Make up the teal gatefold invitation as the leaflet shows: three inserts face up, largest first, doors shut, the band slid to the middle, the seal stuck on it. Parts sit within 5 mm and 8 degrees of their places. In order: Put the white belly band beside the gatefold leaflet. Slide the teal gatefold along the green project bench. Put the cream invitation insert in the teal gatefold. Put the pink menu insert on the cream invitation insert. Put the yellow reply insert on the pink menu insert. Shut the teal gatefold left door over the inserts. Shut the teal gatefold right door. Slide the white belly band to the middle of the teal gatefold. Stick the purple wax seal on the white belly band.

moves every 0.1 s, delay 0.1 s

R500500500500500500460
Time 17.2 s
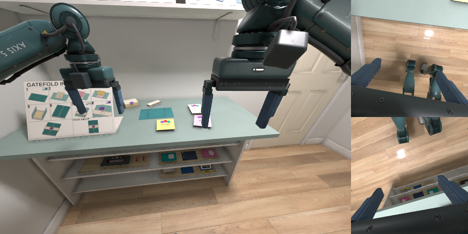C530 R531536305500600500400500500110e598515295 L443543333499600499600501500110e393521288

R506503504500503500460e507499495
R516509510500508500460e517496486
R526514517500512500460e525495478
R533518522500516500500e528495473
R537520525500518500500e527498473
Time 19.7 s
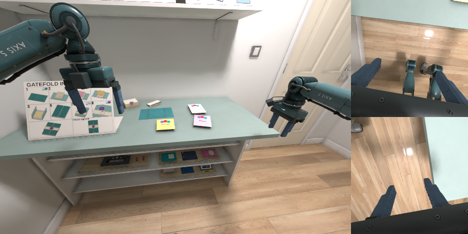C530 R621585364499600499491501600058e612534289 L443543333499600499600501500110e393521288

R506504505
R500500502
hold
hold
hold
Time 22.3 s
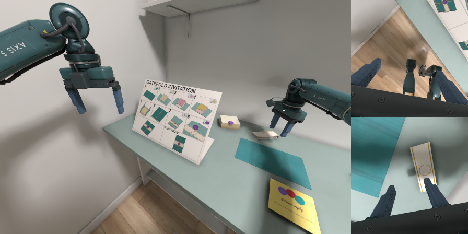C530 R623587366500600500496500600058e609535293 L443543333499600499600501500110e393521288

B506500509
hold
hold
hold
hold
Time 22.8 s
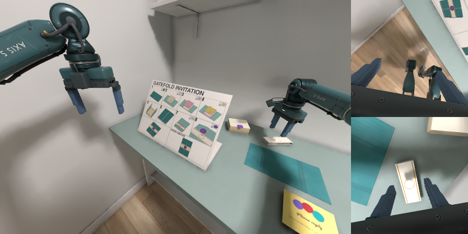C530 R624587366500600500496500600058e609535293 L443543333499600499600501500110e393521288

hold
hold
R506508499
R511517498500501500500
R513522497500502500500
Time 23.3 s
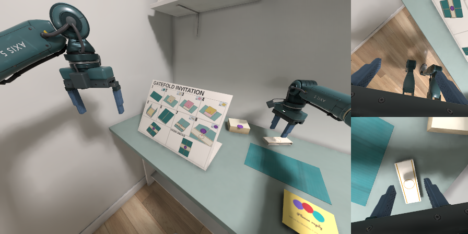C530 R625589366500600500496500600058e609536293 L443543333499600499600501500110e393521288

R511522497
R507519498
R503514500
hold
R499502500
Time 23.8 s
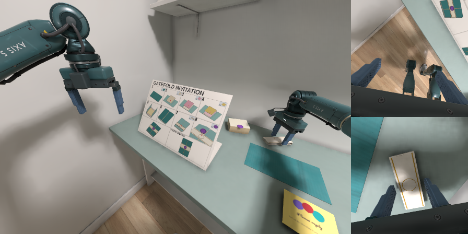C530 R629598365500600500497500600058e610541293 L443543333499600499600501500110e393521288

hold
R500500500500500500478
hold
R500500500
hold
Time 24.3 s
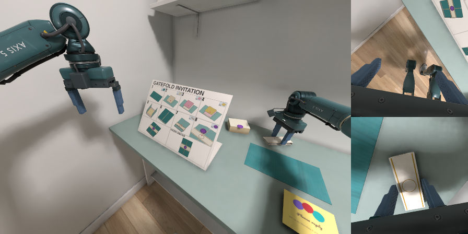C530 R629598365500600500497500600045e610541293 L443543333499600499600501500110e393521288

hold
hold
R500500500500500500492
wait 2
R498486498500501500500
R494474494
R484473485500503500500
R476480477500505500500
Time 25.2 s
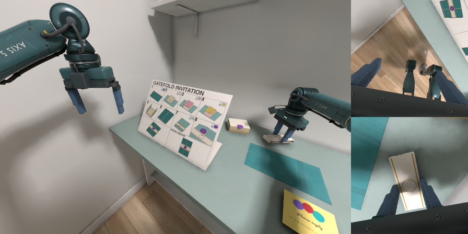C530 R628593364500600500498500600043e612538290 L443543333499600499600501500110e393521288

R469485471500506500500
R463489466499506501500
R459493462499507501500
R458494461499507501500
R458494461499507501500
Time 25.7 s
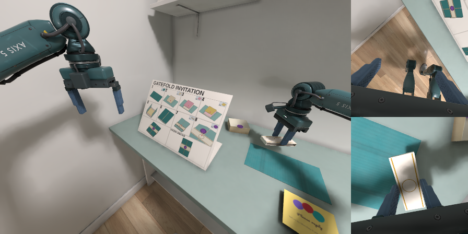C530 R611586348501600500509499600043e624535274 L443543333499600499600501500110e393521288

R458495461499507501500
R458495461500507501500e507498484
R458495461500507501500e505496487
R458495460499507501500
R458495461499507501500
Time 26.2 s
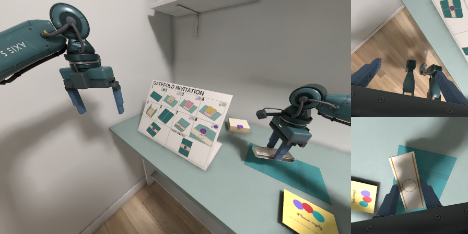C530 R589583328500600501522499598043e629535264 L443543333499600499600501500110e393521288

R457495461499507500500
R457495462499507500500
R456495464499507501500
R452496470499507501500
R448499480499507501500e479482534
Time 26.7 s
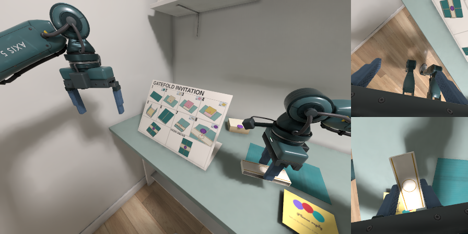C530 R566580307501600501534499594043e629533265 L443543333499600499600501500110e393521288

R445502495499507501500e469480544
R446505509499507501500e461483548
R447507520500507501500
R449508526500507501500
R449509529500507501500
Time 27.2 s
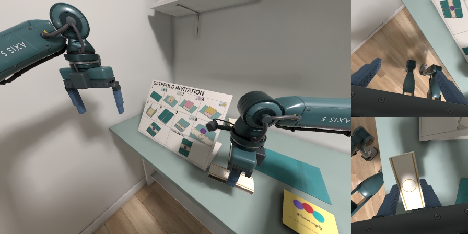C530 R539581306501600500546500589043e612524287 L443543333499600499600501500110e393521288

R450509530500507501500
R450508530500507500500
R450508530500507501500
R450509530501507501500
R455509527501507501500e453503515
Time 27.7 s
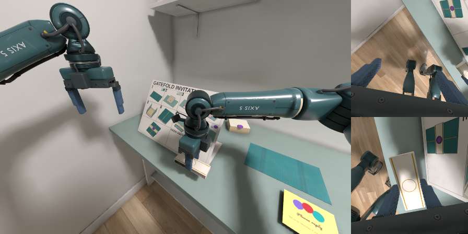C530 R513586321501600499557500582043e586524304 L443543333499600499600501500110e393521288

R462507522501506500500
R474504516
R487502508500501501500
hold
hold
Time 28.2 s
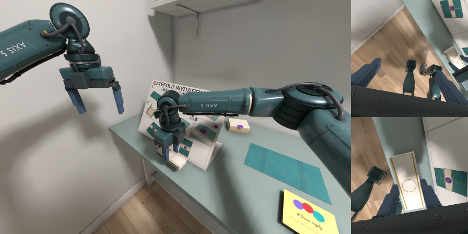C530 R496589331501600500563500577043e568526309 L443543333499600499600501500110e393521288

hold
R500509500
R500517500500501500500
R500520500
R500518500
